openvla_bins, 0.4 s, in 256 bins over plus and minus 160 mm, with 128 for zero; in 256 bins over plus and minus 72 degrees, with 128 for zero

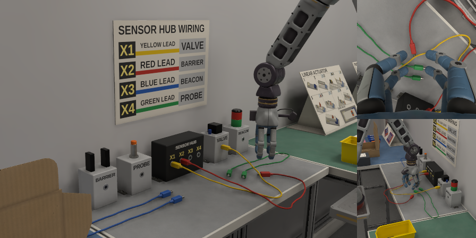R 275 106 1345, -1 97 24, -10 24 -97, 34, tips 19 -25 146, 18 25 146, -18 25 146, -18 -25 146. Camera 513, 1 -97 -24

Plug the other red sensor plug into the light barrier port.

152 151 139 128 120 126 69 128 128 128 128 128 128 128 128 128 128 128 128
